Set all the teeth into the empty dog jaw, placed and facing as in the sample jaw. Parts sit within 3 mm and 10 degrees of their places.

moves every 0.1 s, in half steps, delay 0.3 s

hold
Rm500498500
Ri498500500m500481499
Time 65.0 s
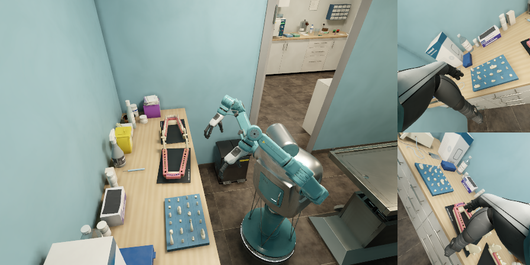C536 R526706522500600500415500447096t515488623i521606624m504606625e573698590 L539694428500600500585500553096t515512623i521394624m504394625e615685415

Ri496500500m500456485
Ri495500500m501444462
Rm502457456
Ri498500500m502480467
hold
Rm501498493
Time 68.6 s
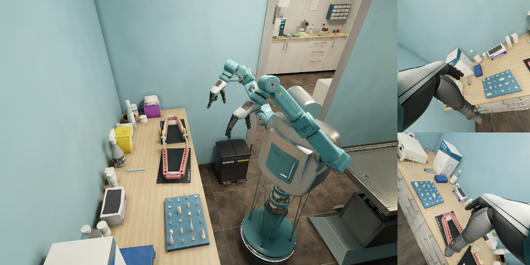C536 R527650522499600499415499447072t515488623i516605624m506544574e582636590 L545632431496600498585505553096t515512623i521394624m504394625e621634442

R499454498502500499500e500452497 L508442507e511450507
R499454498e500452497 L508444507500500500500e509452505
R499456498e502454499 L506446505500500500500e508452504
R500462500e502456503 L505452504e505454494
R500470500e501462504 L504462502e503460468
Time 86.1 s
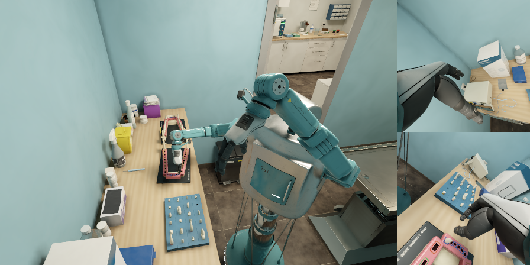C536 R472748478500600499503499400011t516529625i515565626m507544571e530709533 L526608357495600495568508573096t515512623i521394624m504394625e598611381

R549506384499492498500m500500502
R549510384499492498500
R549514384498494501500m500499501
R549516384498494501500e472536428
R550522385500494500500e480546415
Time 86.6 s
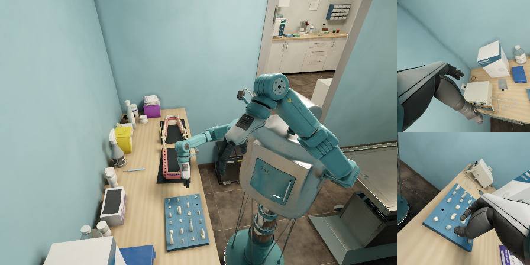C536 R485747451501600500509500400011t516529625i515565626m507544573e524712527 L526608357495600495568508573096t515512623i521394624m504394625e598611381

R549526386500494500500e489546407
R542528404498494501500e499540420
R531528426
R520528457499498498500
R510522480
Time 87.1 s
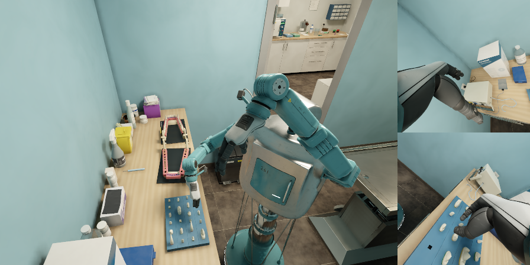C536 R498752420500600501515501401010t516529625i515565626m507544574e517721508 L526608357495600495568508573096t515512623i521394624m504394625e598611381

R502514493
R500504497
hold
hold
R501518502500500503500
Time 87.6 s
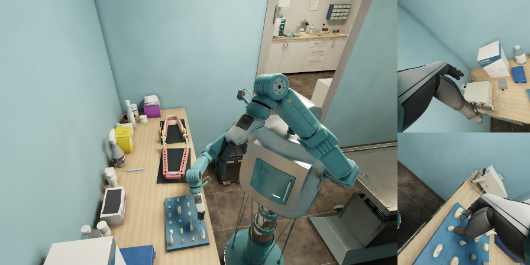C536 R503758409501600500517500401010t516529625i515565626m507544574e518726498 L526608357495600495568508573096t515512623i521394624m504394625e598611382

R501538502
R501550502
R498550501
R498540501
R500526500
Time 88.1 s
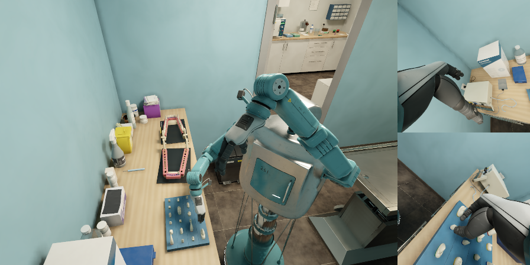C536 R503765409500600500517500401010t516529625i515565626m507544574e521727499 L526608357495600495568508573096t515512623i521394624m504394625e598611382

R500514500
R500508500
hold
hold
Rt499504500i500496500
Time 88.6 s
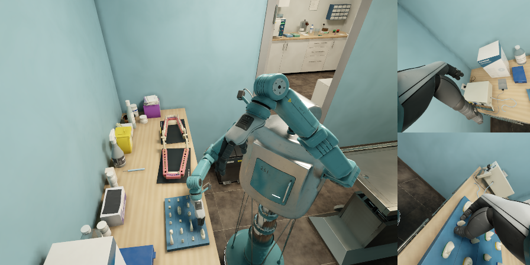C536 R503771409500600500517500401010t516529625i515564626m507544574e522728499 L526608357495600495568508573096t515512623i521394624m504394625e598611382

Rt500506500i501493500
Rt500506500
Rt500506499i501492499
Rt500506499i501493499
Rt500504499i501495499
Rt500505498i501494498m500500497
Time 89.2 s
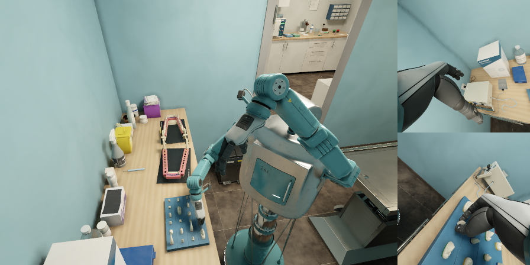C536 R503771409500600500517500401002t516535625i516559626m507543574e522728499 L526608357495600495568508573096t515512623i521394624m504394625e598611382

hold
Rm500500497
Rm500500497
hold
hold
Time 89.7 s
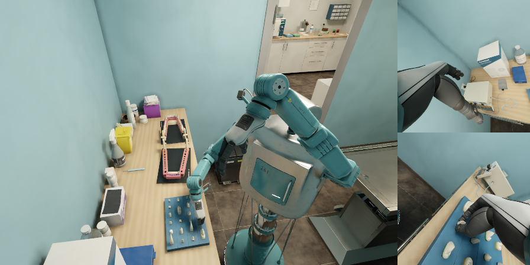C536 R503771409500600500517500401001t515535624i516557626m507544570e522728499 L526608357495600495568508573096t515512623i521394624m504394625e598611382

R500498500t501505499m500500498
R500490500
R498468501
R496448505
R485434529i501496499
R471428558500502500500e481468547
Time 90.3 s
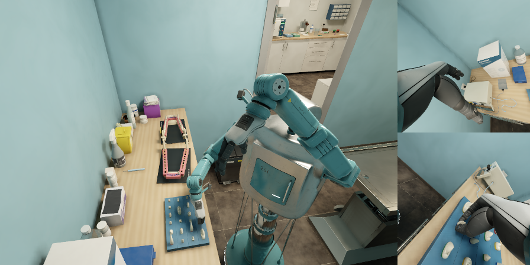C536 R503768409499600500517500401001t515535625i516557626m507544568e521727499 L526608357495600495568508573096t515512623i521394624m504394625e598611382

R461436583499504498500e487460568
R455448595500504497500e493452579
R450458602502504499500e500450578
R448464603500506500500e512452574
R448472606500506500500e519460567
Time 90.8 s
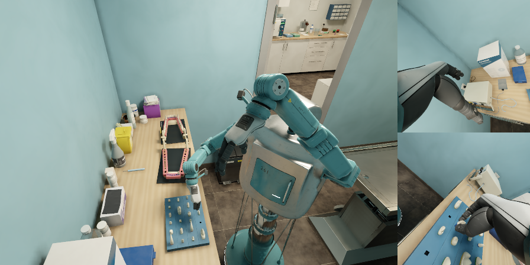C536 R495752426500600499514499401001t515535625i516558626m507544568e517718513 L526608357495600495568508573096t515512623i521394624m504394625e598611382

R446478607502506499500i500495498e524468554 Le500500503
R445484608502506499500e525478542
R445490608503506500500
R448498609503506500500
R446506610502506499500
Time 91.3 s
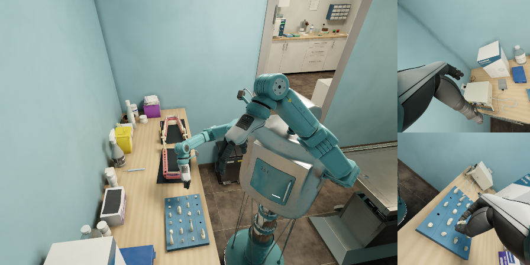C536 R481744454500600499509499400001t515535625i516557626m507544568e523709529 L526608357495600495568508573096t515512623i521394624m504394625e598611382

R446518610502506499500
R448532603
R461546581501504502500
R473554554
R486546528502502499500
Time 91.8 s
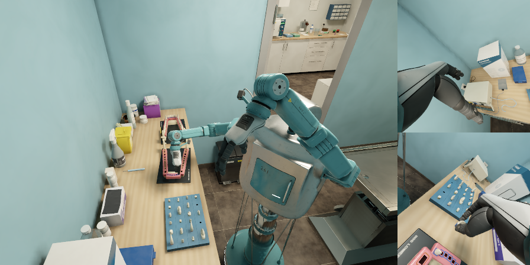C536 R468746480500600499505499400001t515535625i516557626m507544568e526706533 L526608357495600495568508573096t515512623i521394624m504394625e598611382

R496532511
R500518503
hold
hold
hold
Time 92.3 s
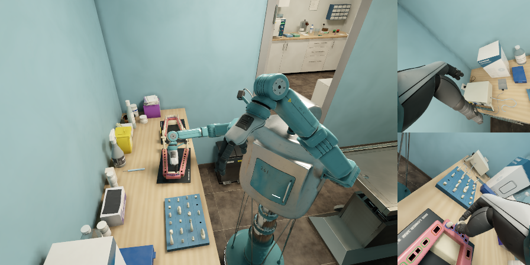C536 R463756490501600499503499400001t515535625i516557626m507544568e526707533 L526608357495600495568508573096t515512623i521394624m504394625e598611382

R500500500501502502500
R502500499501504502500
R502504499
R502508499
R500512500
R500512500
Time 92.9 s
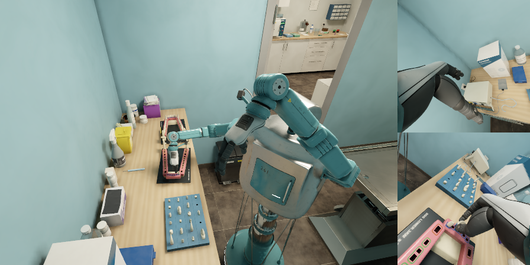C536 R463757490500600500501500400001t515535625i516557626m507544568e527708533 L526608357495600495568508573096t515512623i521394624m504394625e598611382

R500512500
R500512500
R500512500
R500512500
R500512500
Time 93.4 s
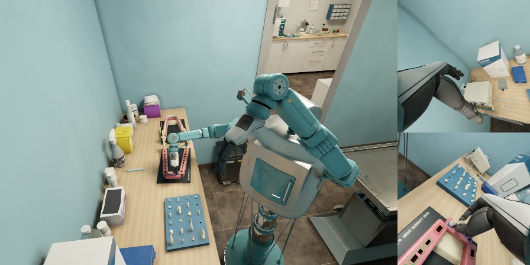C536 R464760490500600500501500400001t515535625i516557626m507544568e527709532 L526608357495600495568508573096t515512623i521394624m504394625e598611382

R500510500
R500508500
R500506500
hold
hold
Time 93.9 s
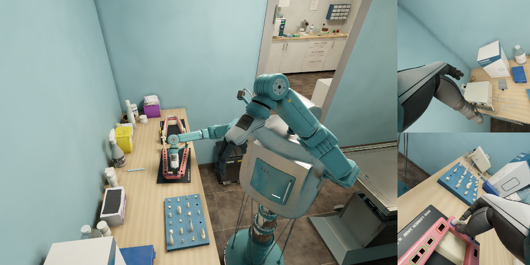C536 R464762490500600500501500400001t515535625i516557626m507544568e527710531 L526608357495600495568508573096t515512623i521394624m504394625e598611382

hold
R500498500t501503499i500498499
Rt500501500i500499500
R500498500t500499500i500501500
R500496500t500498500i500501500
R500488500t500498500i500502500
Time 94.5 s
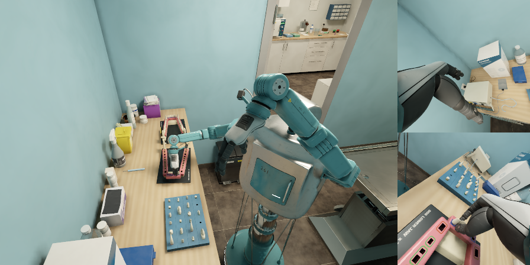C536 R463763490500600500501500400001t516535625i516558626m507544568e527710531 L526608357495600495568508573096t515512623i521394624m504394625e598611382

R500476500t500497500i500503500
R502452496t500495500i499506500m500500502
R502434483t500497500i499505500
R509440443500498500500
R515458398500496500500i500501500m500500502
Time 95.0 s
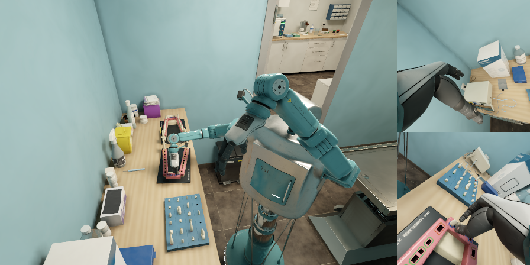C536 R464757489500600500501500400007t515531625i516561626m507544568e527708533 L526608357495600495568508573096t515512623i521394624m504394625e598611382

R519476374500494500500m500500502
R519486371
R521496370499496498500m499500502
R520500369497494500500m499500502
R520504369498494501500m500500502
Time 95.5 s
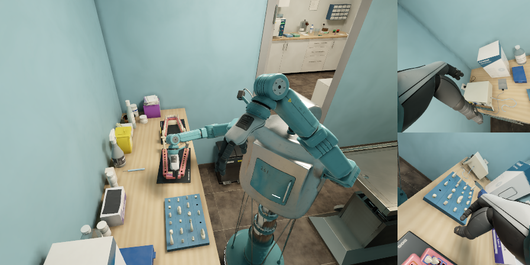C536 R467747464500600501505501400010t515529625i515565626m507544571e520707528 L526608356495600495568508573096t515512623i521394624m504394625e598611382

R519506367498494501500m500500502
R519508367497494500500
R519510367497496500500
R520514369500496500500
R521516367500494500500
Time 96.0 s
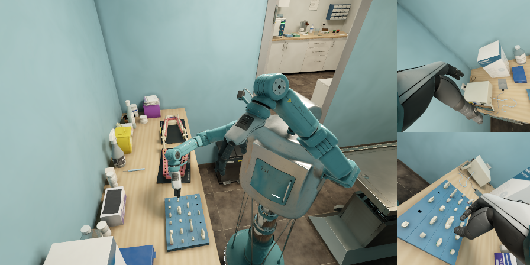C536 R473748430500600501510501401010t515529625i515565626m506543574e508711510 L526608357495600495568508573096t515512623i521394624m504394625e598611382

R521520367497494500500
R519524371498494501500
R517528391498496501500
R514528416498496501500
R508526448
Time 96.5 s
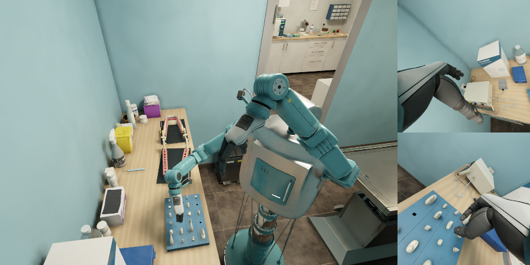C536 R478752395500600501515501401010t515529625i515565626m506543574e505717480 L526608357495600495568508573096t515512623i521394624m504394625e598611382

R503520475
R501512492
hold
hold
hold
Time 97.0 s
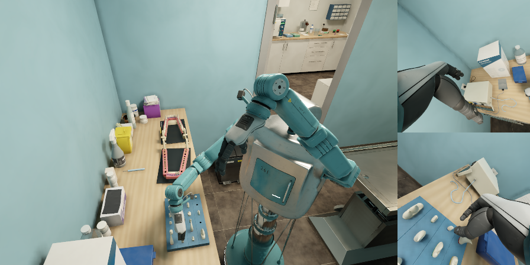C536 R480758382500600500517500401010t515529625i515565626m506543574e507717468 L526608357495600495568508573096t515512623i521394624m504394625e598611382

R500520500
R500538500
R500550500
R498552501
R500542500
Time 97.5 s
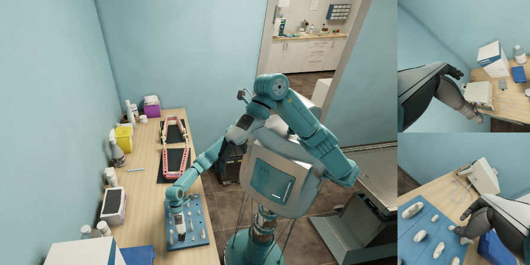C536 R480762382500600500517500401010t515529625i515565626m506543574e508718468 L526608357495600495568508573096t515512623i521394624m504394625e598611382

R500526500
R500514500
R500508500
hold
hold
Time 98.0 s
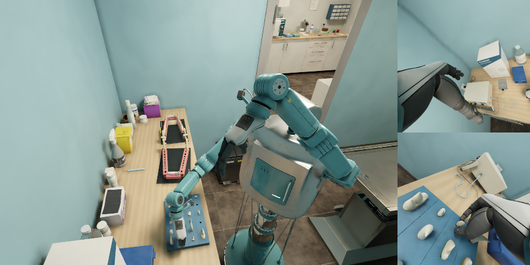C536 R480771382500600500517500401010t515529625i515565626m506543574e510720467 L526608357495600495568508573096t515512623i521394624m504394625e598611382

Rt500504500i500497500
Rt500506500i500495500
Ri501494500
R498502501500498500500t500506500i501494500
Rt500505500i501494500
Rt499501500
Rt500504498i500494498m500500499
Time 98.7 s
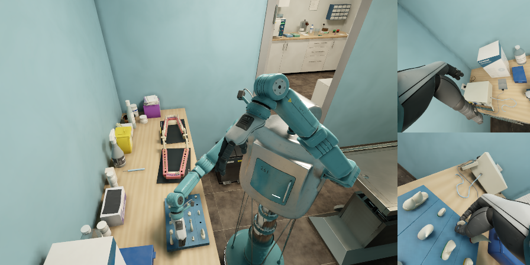C536 R480771382500600500517500401003t515534625i516560626m506543574e510720466 L526608357495600495568508573096t515512623i521394624m504394625e598611382

Rt500505498m500500497
Rt501509498i501493498
Rm500500497
Rm500500497
hold
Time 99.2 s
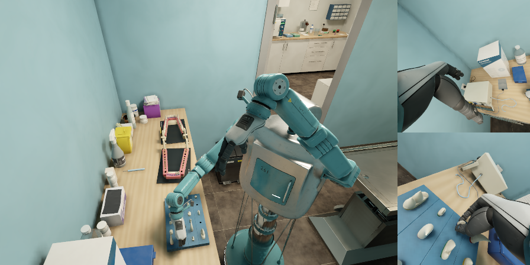C536 R480771382500600500517500402001t515535625i516558626m506544573e510720466 L526608357495600495568508573096t515512623i521394624m504394625e598611382

hold
R500498500m500500498
R501492502
R501470502t501507498
R498446507
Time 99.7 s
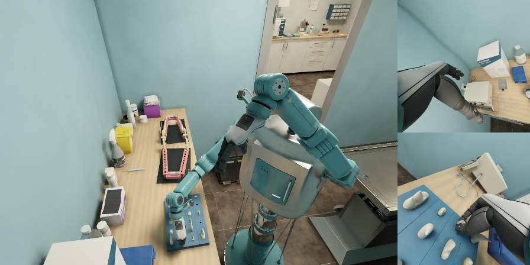C536 R480771382500600500517500402000t515536625i516558626m506544569e510720466 L526608357495600495568508573096t515512623i521394624m504394625e598611382

R491432537500502500500
R482430572499504498500
R477440598499504498500
R476452612502504499500
R475462618502504499500e497482598
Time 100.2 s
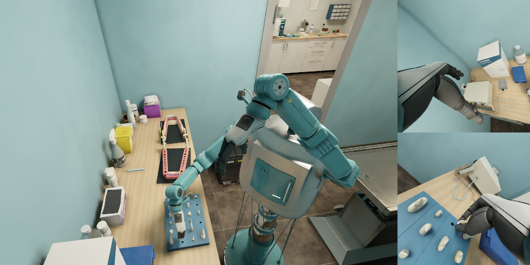C536 R478758390500600500516500401000t515536625i516558626m506544568e506718475 L526608356495600495568507573096t515512623i521394624m504394625e598611382

R473466619502504499500e503478599
R473472622502504499500e507472598
R473478622502504499500
R473482622500506500500
R473486622500506500500
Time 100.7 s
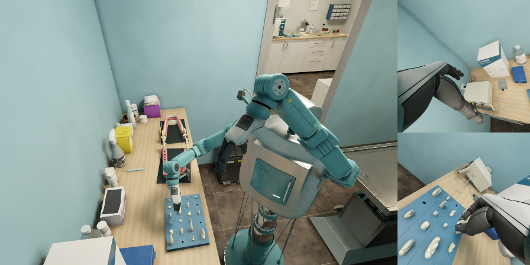C536 R471747421500600500512500401000t515536625i516558626m506544568e506712502 L526608356495600495568507573096t515512623i521394624m504394625e598611381

R471490623502504499500
R471494623502504499500
R471500623502504499500
R471508623502504499500
R473520622502506499500
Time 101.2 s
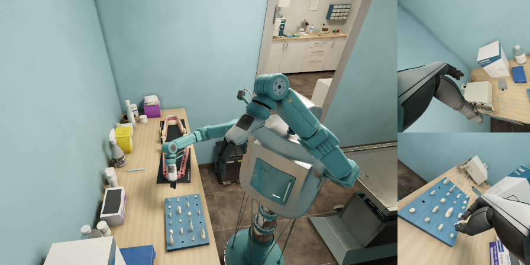C536 R464744454500600499507499400000t515536625i516558626m506544568e512703524 L526608357495600495568507573096t515512623i521394624m504394625e598611381

R474532616
R479544594503504500500
R486552567
R493546536502502499500
R497532512
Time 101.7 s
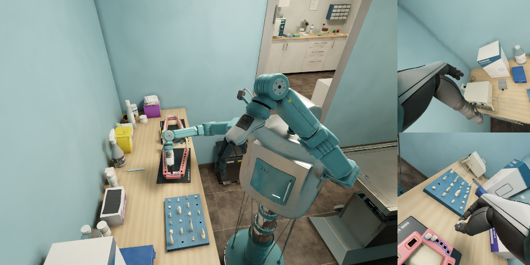C536 R457749484500600499503499400000t515536625i516558626m506544568e519703531 L526608357495600495568508573096t515512623i521394624m504394625e598611381

R500516503
hold
hold
hold
R502502499
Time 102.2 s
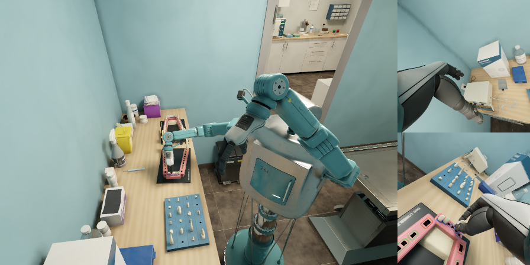C536 R456756489500600500503500400000t515536625i516558626m506544568e520704530 L526608357495600495568508573096t515512623i521394624m504394625e598611381

R502504499
R502508499
R500510500
R500510500
R500510500500502503500
R500512500
R500512500500500500500
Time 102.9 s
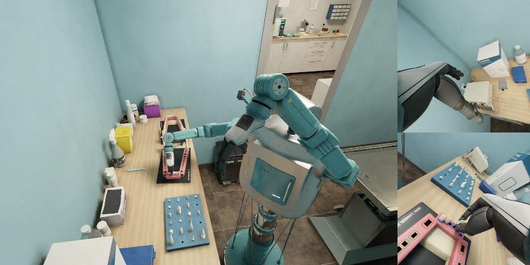C536 R456758489501600500503500400000t515536625i516558626m506544568e520705530 L526608357495600495568508573096t515512623i521394624m504394625e598611381

R500512500
R500512500
R500512500
R500512500
R500508500
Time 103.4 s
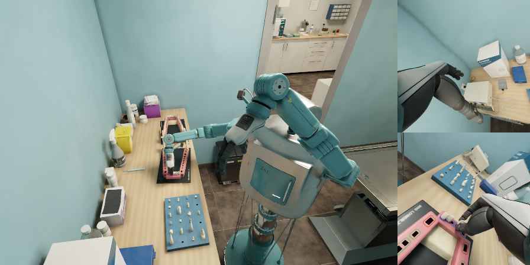C536 R456761489500600500502500400000t515536625i516558626m506544568e520706529 L526608357495600495568508573096t515512623i521394624m504394625e598611381

hold
hold
Rt501505499i501495499
Rt500501500i500499500
R500498500t500499500i500501500
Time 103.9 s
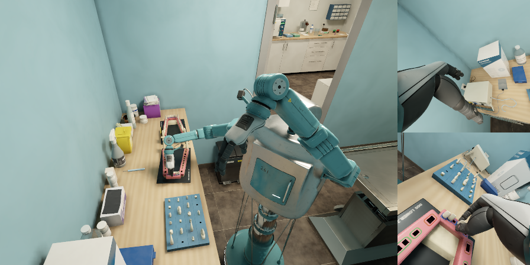C536 R456763489500600500502500400000t515536625i516558626m506544568e520707528 L526608357495600495568508573096t515512623i521394624m504394625e598611381

Rt500499500i500501500
R498492501t500498500i500502500
R500482500t500498500i499503500
R505466494t500495499i499506499m500500501
R512454483500498500500t500495499m500500502
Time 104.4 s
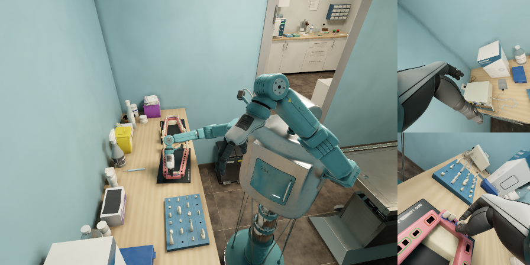C536 R456762489500600500502500400003t515534625i516560627m506544568e520707529 L526608357495600495568508573096t515512623i521394624m504394625e598611381

R527452459500496500500
R540458437500492500500t500498500i500501500m500500502
R550472424499492498500m500500502
R553486421499492498500m500500502
R553498418499492498500t500501500m500500502
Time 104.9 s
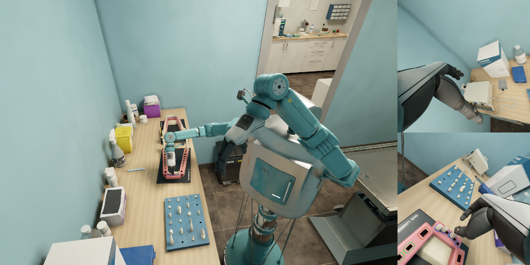C536 R460753483499600500504500400011t515529625i515565626m506544569e521705531 L526608357495600495568508573096t515512623i521394624m504394625e598611381

R552504420500490500500m500500502
R552512420499490498500m500500502
R549520422497492500500m500500502
R541528435497494500500m500500502
R532530453500496500500
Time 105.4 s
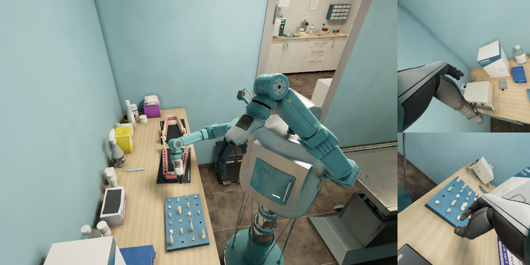C536 R474751462500600501512501401010t515529625i515565626m506544572e522708530 L526608357495600495568508573096t515512623i521394624m504394625e598611381

R518526474500496500500
R507520489
R502512499
hold
R500502500
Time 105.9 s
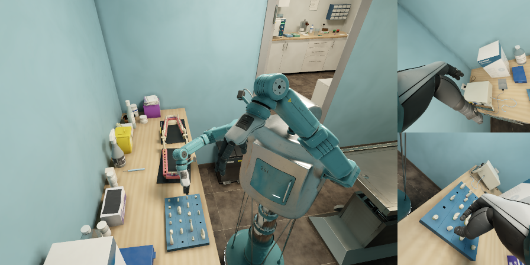C536 R482758449500600500517500402010t515529625i515565626m506543574e522712525 L526608357495600495568508573096t515512623i521394624m504394625e598611381

hold
R500502500
R500518500
R500536500
R500548500
R500550500
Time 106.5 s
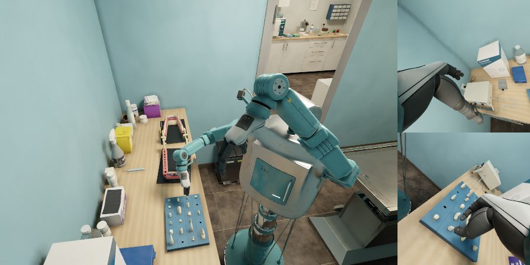C536 R482759448500600500517500401010t515529625i515565626m506543574e522713524 L526608357495600495568508573096t515512623i521394624m504394625e598611381

R500540500
R500526500
R500514500
R500508500
hold
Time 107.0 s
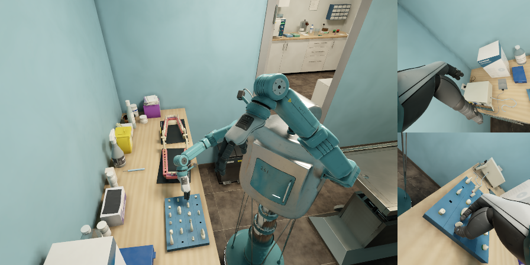C536 R483770448500600500517500401010t515529625i515565626m506543574e524717522 L526608357495600495568508573096t515512623i521394624m504394625e598611381

hold
Rt500504500i500496500
Rt500506500i500494500
Rt500506500i500493500
Rt500506500i501492500
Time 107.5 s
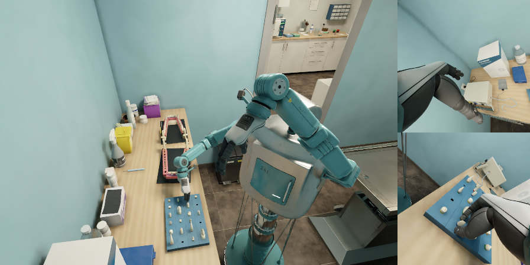C536 R483771448500600500517500401009t515530625i515564626m506544574e525717522 L526608357495600495568508573096t515512623i521394624m504394625e598611381

Rt500506499i501492499
Rt500502499i501495498
Rt500505498i501493497m500500498
Rm500500497
Rt501506498
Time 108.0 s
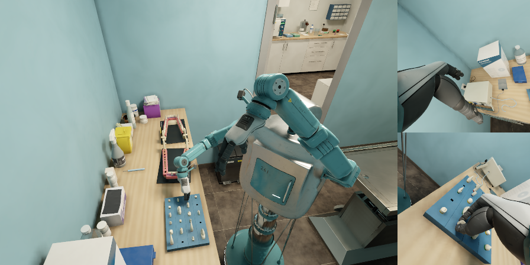C536 R483771448500600500517500401001t515535625i516558627m506544574e525717522 L526608357495600495568508573096t515512623i521394624m504394625e598611381

Ri501495499m500500497
hold
Rm500500497
hold
hold
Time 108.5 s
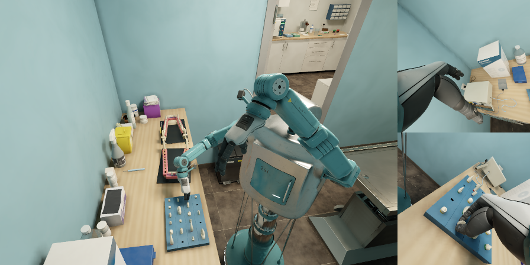C536 R482771448500600500517500401001t515535624i516557626m507544570e525717522 L526608357495600495568508573096t515512623i521394624m504394625e598611381

R500498500
R500492500
R500474500
R497454500t501505499m500500499
R485434507499502498500
R467422516499504498500
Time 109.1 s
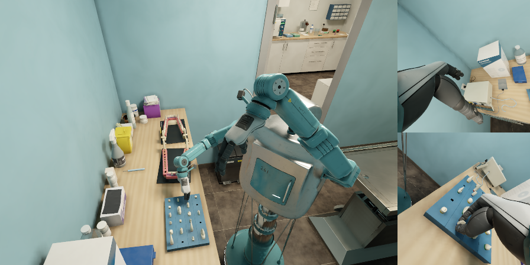C536 R483770448500600500517500401001t515535624i516558626m507544569e524716523 L526608357495600495568507573096t515512623i521394624m504394625e598611381

R445428530500506500500
R430442544500506500500
R426458557500506500500
R427470569500508500500
R434484579500510500500
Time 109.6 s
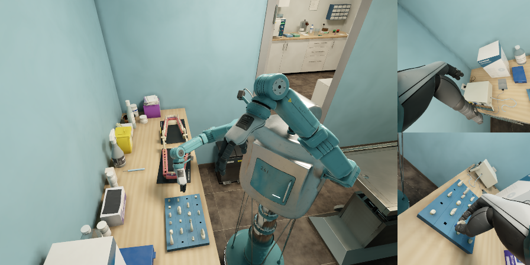C536 R476754452500600500515500401001t515535625i516558626m507544568e519710525 L526608357495600495568508573096t515512623i521394624m504394625e598611381

R443496587500508500500
R457510594501508502500
R467520594501508502500
R480530579501506502500
R488536557503504500500
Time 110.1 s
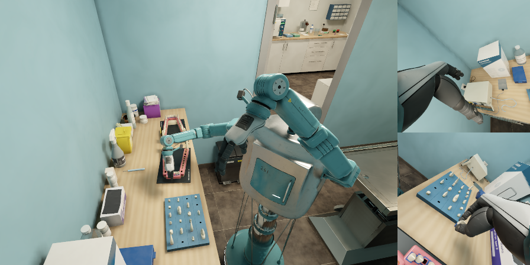C536 R457748473501600499507499400001t515535625i516558626m507544568e515703527 L526608357495600495568508573096t515512623i521394624m504394625e598611381

R494534532
R498524514
R500512503
R500504500
hold
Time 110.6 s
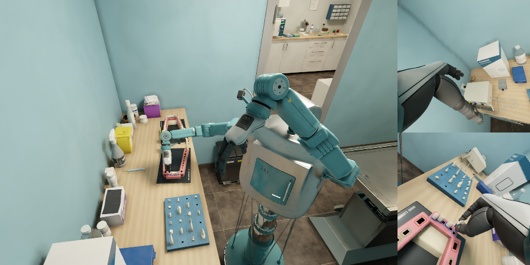C536 R453755489500600499503499400001t515535625i516558626m507544568e517703528 L526608357495600495568508573096t515512623i521394624m504394625e598611381

hold
R499500498500502500500
R500500497
R500504497
R502508499
R500512500
